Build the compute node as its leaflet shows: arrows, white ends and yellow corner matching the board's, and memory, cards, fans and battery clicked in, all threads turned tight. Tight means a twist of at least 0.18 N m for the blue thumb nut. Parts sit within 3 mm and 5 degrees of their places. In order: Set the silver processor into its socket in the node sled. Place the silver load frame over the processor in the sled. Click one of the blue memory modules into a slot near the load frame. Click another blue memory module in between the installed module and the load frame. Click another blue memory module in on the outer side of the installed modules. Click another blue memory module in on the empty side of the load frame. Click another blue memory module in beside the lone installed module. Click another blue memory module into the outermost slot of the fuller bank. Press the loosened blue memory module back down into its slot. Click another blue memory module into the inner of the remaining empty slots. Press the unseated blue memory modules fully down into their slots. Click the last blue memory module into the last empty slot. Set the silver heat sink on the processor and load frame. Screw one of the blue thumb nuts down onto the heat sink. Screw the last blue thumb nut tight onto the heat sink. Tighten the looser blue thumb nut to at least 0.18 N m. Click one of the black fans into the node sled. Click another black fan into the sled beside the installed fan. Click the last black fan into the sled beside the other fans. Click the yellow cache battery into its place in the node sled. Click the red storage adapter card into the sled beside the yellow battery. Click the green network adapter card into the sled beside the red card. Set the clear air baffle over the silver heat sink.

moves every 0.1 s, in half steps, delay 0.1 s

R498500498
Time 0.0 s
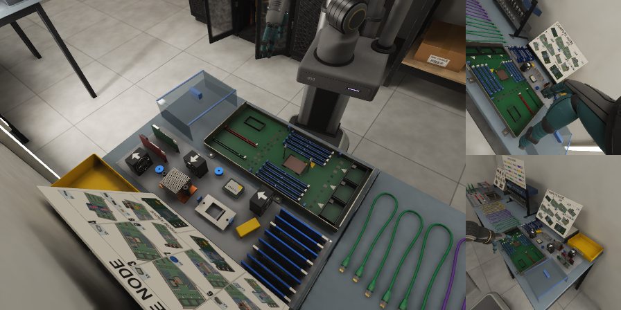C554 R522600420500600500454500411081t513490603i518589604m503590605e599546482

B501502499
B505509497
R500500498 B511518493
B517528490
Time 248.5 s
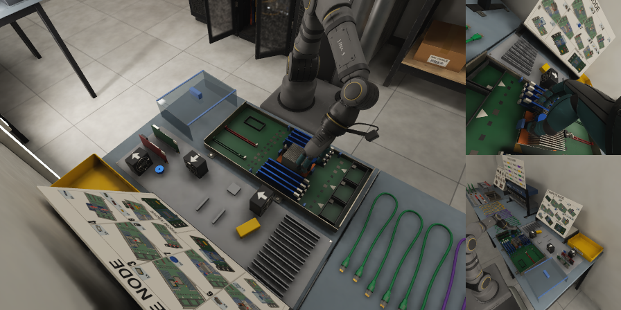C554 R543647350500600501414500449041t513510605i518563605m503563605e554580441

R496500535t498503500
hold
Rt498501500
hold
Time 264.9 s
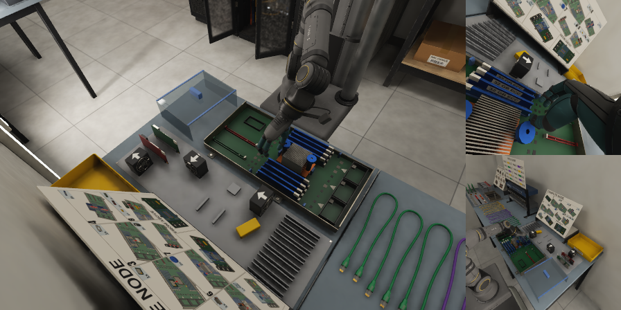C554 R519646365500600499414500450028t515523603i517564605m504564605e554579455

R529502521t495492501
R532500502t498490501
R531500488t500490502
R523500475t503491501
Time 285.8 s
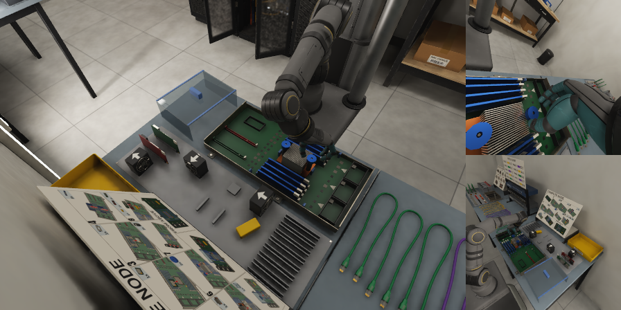C554 R544641355500600500600500492036t513515605i518563605m504564605e556584422

R498512502
R498522502
R498530502
R498528502
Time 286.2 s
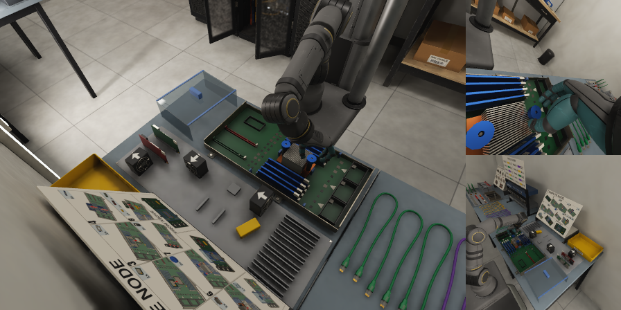C554 R544644356499600500600501492036t513515605i518563605m504564605e556585422

R498520500
hold
hold
Rt499503500i499497500m500497500
Rt499509500i499492500m500491500
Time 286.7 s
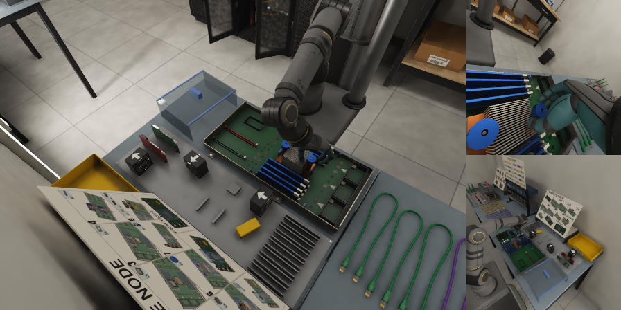C554 R544647356499600500600501492036t513515605i518563605m504564605e556585421

Rt499508500m500493500
R500502500t501515497i500492499m500496499
Rt503531488i500481493m500490496
Rt506543475i499472486m500485493
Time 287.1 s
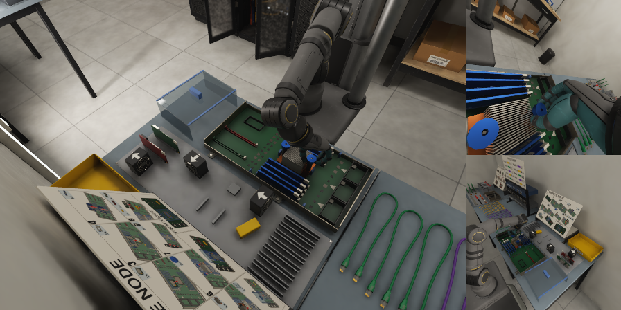C554 R544647356499600500600501492021t513523604i518556605m504556605e556585421

Rt507543473i499471485m500485494
Rt506543473i498471485m501485494
R502500500500506498500
R502500498500538498500
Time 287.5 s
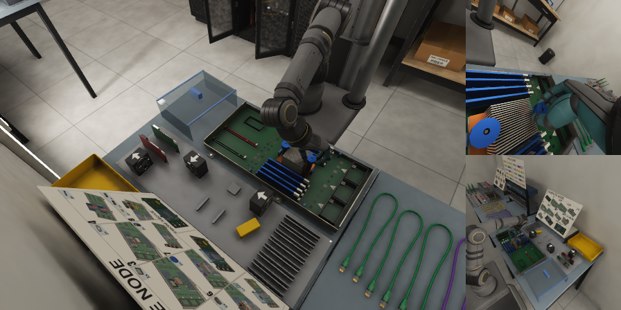C554 R544647356499600500600501492016t513525604i518554604m503554604e556585421

R500500498500574500500t506541474i499472486
R500500498500602500500t506539478i499475488m500487494
R500500496500612500500t507536481i498477490m500488495
R500500496500614498500t508533483i499480491m500489495
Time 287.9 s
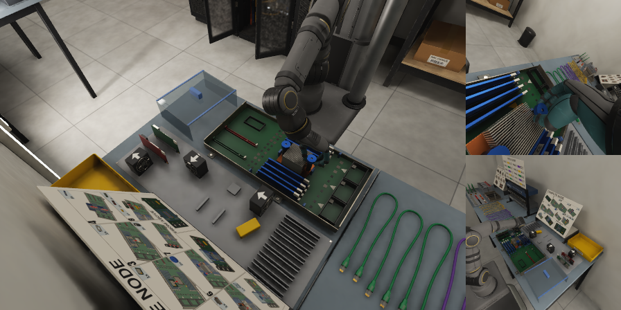C554 R544647356499600500587501451016t509525604i518553604m503555605e556581430

R498500496500614500500t509530486i498482493m500490496
R498502498500614500500t511527488i494485494
R498500498500614500500t513524490i493487494m501491496
R496500496498612500500t513523491i495485494
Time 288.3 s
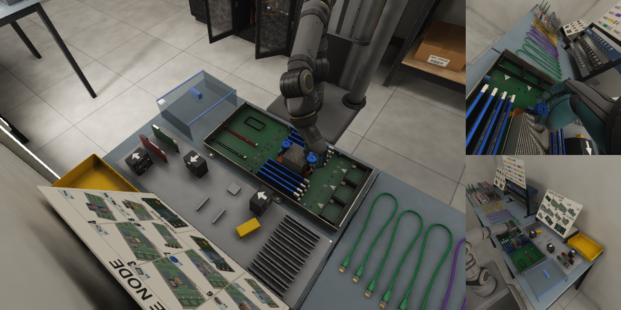C554 R544647356499600502535502406014t506527603i520553605m502555605e555579448

R495498494496608500500t513522491i497484493
R498500498496606500500t514526489i497480491
R500500498498606500500t514529486i498477489m500489495
R498500498498610500500t515533483i498475488m500488495
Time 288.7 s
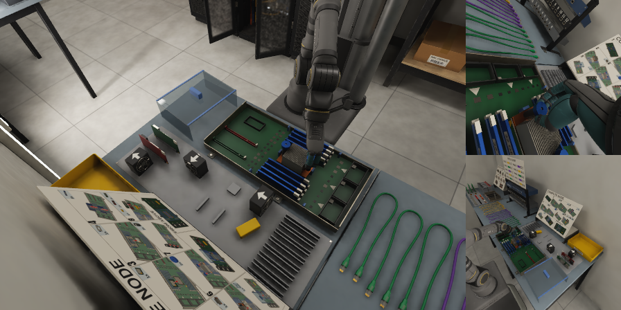C554 R544647356500600501471501404015t507527603i518555605m504554604e559579456

R498500498498612500500t516534481i499474487m500487494
R494498501496614502500t518534481
R494498503496614502500t521534481i497477488m498485493
R491496505498590502500t524532484i499480491m497487495
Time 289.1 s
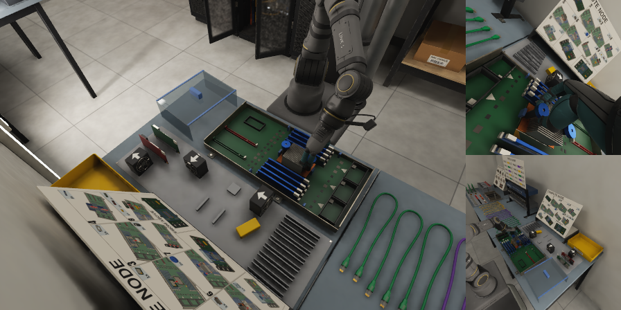C554 R545648355500600501419500442013t500528601i518551604m507556604e562579449

R491498509500554500500t527531484
Ri499481491
Rt521532484i502482492m500491497
Rt520530486i502483493m500492498
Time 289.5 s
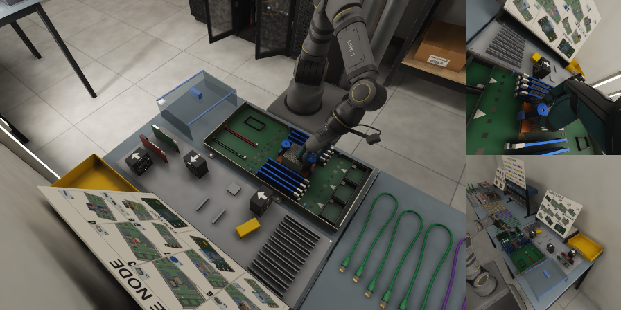C554 R544647355500600500405500469016t506525603i514553605m503553603e560579441

R494498505500506500500t520529486
R496498502500530500500t518529487m500493498
R496498502500562500500
R496498502500590500500t516528487
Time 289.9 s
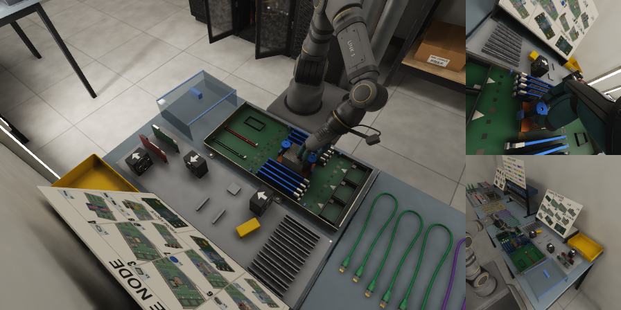C554 R544647355500600500403500477016t510525604i517554605m503553604e560579440

R496500504500602500500
R497500506502582500500t512528487
Rt499521490i500482491m501490495
Rt491507497i500487494m501494498
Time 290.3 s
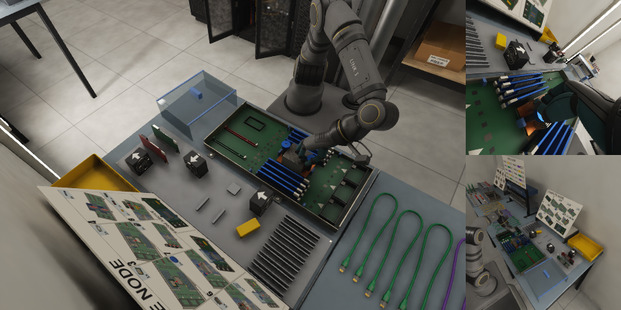C554 R542647354499600500404499529000t526548594i516547603m503551603e556583426

Rt491503501i500487495m501492498
Rt492500502i501489496m500494499
R511498509t490476510i501506502m500503502
Rt490471510i501514503m499511502
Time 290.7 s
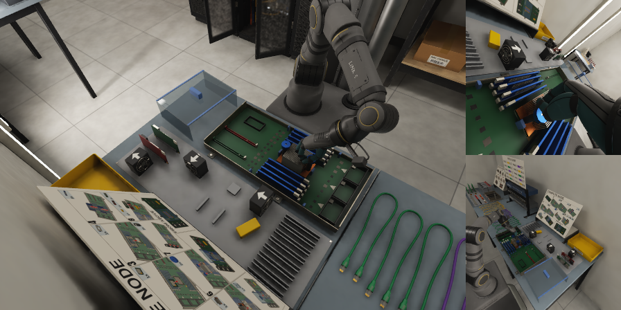C554 R542647355499600500405499532000t524549595i517547604m504550604e556583425

Rt489467509i501516502m500517501
R511502505502500498500t487462508m500512500
Rt485458507i501505500m500505500
Rt483454505m500499500
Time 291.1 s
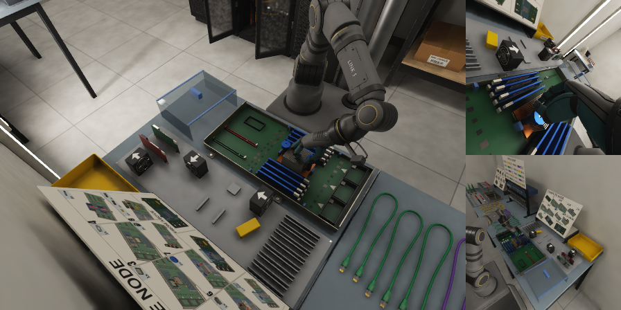C554 R541646355499600500406499534009t524542598i518563606m504565605e556583425

R521506504t481450503i500500499
Rt478448501
Rt477451500
Rt475453499
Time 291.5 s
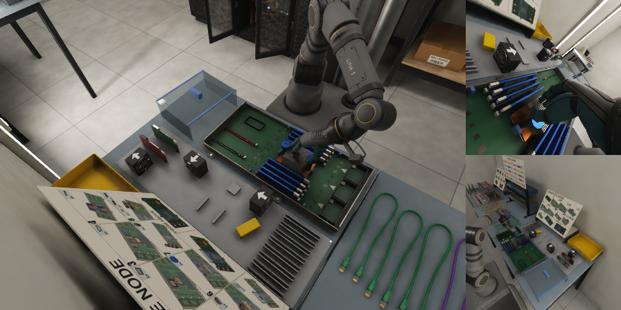C554 R540645355499600499406499535016t523534599i518563605m503563605e556583425

R529516503502494498500t474454499
R529516503502464498500t472455498
R529516503504420498500t471457498
R529516507506384497500t470459497
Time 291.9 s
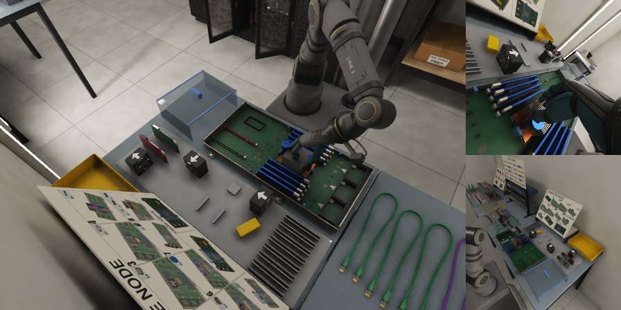C554 R540645354499600498403499526018t521533602i518563605m503563605e556583426

R529518511506370497500t470461497
R524516515504368500500t470461497
R516516520504368500500t468463497
R501504508500372500500t491493497
